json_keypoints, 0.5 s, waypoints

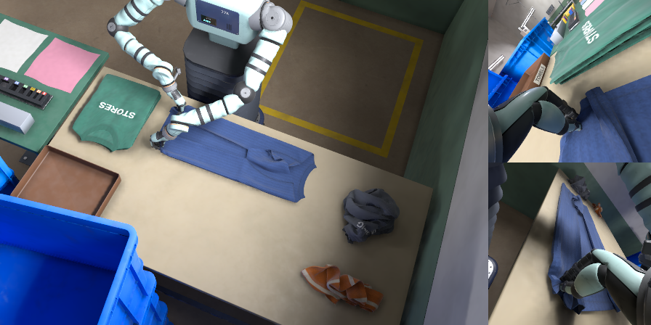R 325 -76 816, 0 0 -100, 51 86 0, 0, tips 11 32 104, 18 41 105, 4 40 105. L 532 -78 816, 0 0 -100, -49 87 0, 1, tips 12 -28 106, 18 -41 105, 2 -42 106. Base. Camera 1420 575 2671, -45 -14 -88, -37 93 5
{"right": {"points": [324.0, -75.7, 935.6, 319.5, -84.6, 815.6, 329.6, -67.3, 815.6], "thumb": [11.2, 31.8, 104.4], "index": [17.7, 40.9, 105.1], "middle": [3.7, 40.1, 104.7]}, "left": {"points": [532.3, -78.3, 936.0, 527.1, -69.4, 816.0, 537.2, -87.3, 816.0], "thumb": [12.3, -28.2, 105.9], "index": [18.3, -41.0, 105.2], "middle": [2.5, -41.7, 106.1]}, "base": [0.0, 0.0, 0.000]}

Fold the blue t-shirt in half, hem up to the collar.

{"right": {"points": [324.7, -74.5, 951.0, 320.0, -83.3, 831.0, 330.1, -66.0, 831.0], "thumb": [16.3, 61.2, 89.0], "index": [15.3, 22.6, 95.7], "middle": [4.1, 31.4, 99.9]}, "left": {"points": [533.8, -76.0, 950.0, 528.8, -67.4, 830.0, 538.6, -84.8, 830.0], "thumb": [17.1, -64.4, 88.0], "index": [14.6, -20.8, 94.0], "middle": [4.6, -30.7, 98.8]}, "base": [0.0, -0.1, 0.000]}
